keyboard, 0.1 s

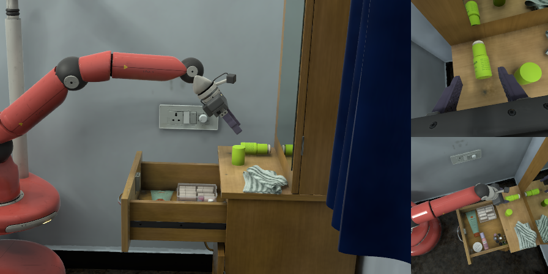R 112 507 1795, 65 76 1, 2 0 -100, 62. Camera 737, 1 29 96, 100 -3 0

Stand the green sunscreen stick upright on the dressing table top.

> d5 f6
